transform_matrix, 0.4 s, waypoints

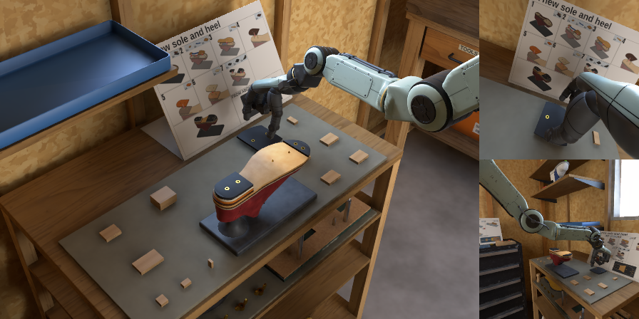R 760 -153 873, 8 28 -96, 96 -28 0, 51, tips 19 8 149, 19 104 150, 8 52 89, -13 48 80. Camera 99 874 1808, 43 -62 -66, -82 -58 1
matrix: 0.270 0.960 0.077 0.760 0.919 -0.281 0.278 -0.153 0.288 -0.004 -0.958 0.873; gripper: 0.051; thumb: 0.019 0.008 0.149; index: 0.019 0.104 0.150; middle: 0.008 0.052 0.089; ring: -0.013 0.048 0.080

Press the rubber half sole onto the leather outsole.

matrix: 0.271 0.959 0.081 0.760 0.919 -0.282 0.277 -0.153 0.288 -0.001 -0.958 0.871; middle: 0.008 0.052 0.088; ring: -0.013 0.049 0.079
